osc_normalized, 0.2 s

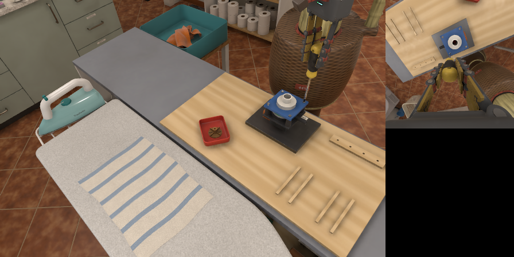R 507 24 287, 0 0 -100, -68 -74 0, 31. Camera 1192 33 747, -56 -35 -75, -41 90 -12

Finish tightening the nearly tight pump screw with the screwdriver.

[0.003, -0.008, -0.001, 0.009, -0.008, -0.469, 0.67]
